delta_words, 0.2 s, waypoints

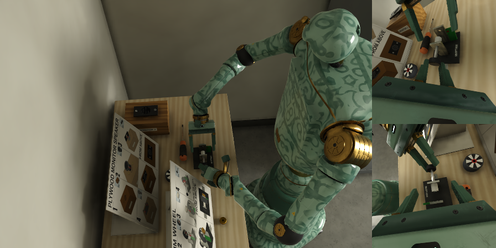R 9 1331 824, 3 77 -64, -100 -1 -6, 83. L 14 1354 743, -48 54 69, 76 64 3, 26. Base. Camera 1415, -4 81 58, 100 5 0

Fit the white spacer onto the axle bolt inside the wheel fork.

R left 7 up 26 near 1 tipaway 2 ccw 5 tipleft 4 L right 0 tipaway 0 close 26 B500500500
